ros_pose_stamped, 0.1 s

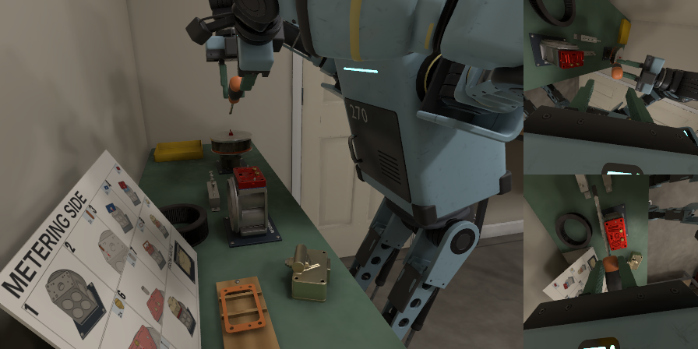R 444 -8 1188, 0 15 -99, -100 0 0, 26. L 441 160 1250, 2 -86 -50, -4 -50 86, 58. Base. Camera 535 779 1276, -18 -92 -35, -98 20 -3
right_pose: {position: {x: 0.4437, y: -0.0079, z: 1.1881}, orientation: {x: -0.706, y: 0.704, z: 0.056, w: 0.054}}
right_gripper: {position: 0.0260}
left_pose: {position: {x: 0.4410, y: 0.1599, z: 1.2500}, orientation: {x: 0.867, y: -0.013, z: 0.018, w: 0.498}}
left_gripper: {position: 0.0576}
base: {forward: 0.0000, left: 0.0000, turn_left: 0.000}

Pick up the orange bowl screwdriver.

right_pose: {position: {x: 0.4436, y: 0.0131, z: 1.1821}, orientation: {x: -0.704, y: 0.704, z: 0.061, w: 0.061}}
right_gripper: {position: 0.0107}
left_pose: {position: {x: 0.4391, y: 0.1382, z: 1.2436}, orientation: {x: 0.857, y: -0.005, z: 0.004, w: 0.515}}
base: {forward: 0.0001, left: -0.0001, turn_left: 0.000}
